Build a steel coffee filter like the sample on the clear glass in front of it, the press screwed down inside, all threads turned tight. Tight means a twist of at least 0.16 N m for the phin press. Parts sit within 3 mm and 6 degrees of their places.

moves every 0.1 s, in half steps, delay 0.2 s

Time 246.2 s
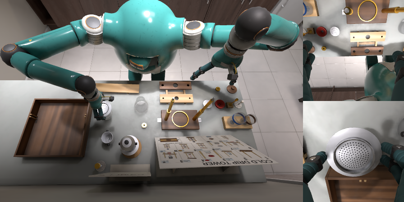C565 R440679323500600500506500400088t500447645i512552647m488553647e371615352 L560619331499600500400499507126t500575645i512426647m488426647e619596361

Rt500496500i500504500m500503500
hold
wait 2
R500496500
R500474500
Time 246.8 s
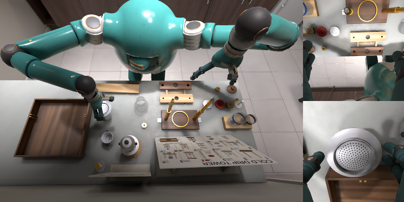C565 R440680323500600500506500400097t500442645i512556647m488557647e371615352 L560619331499600499400499507126t500575645i512426647m488426647e619596361

R501450497500496500500t500507500i500496500m500496500
R504450486500484500500t500514500i500489500m500488500
R508466476502468499500i500489500
R512486462503448501500i500490500m500490500
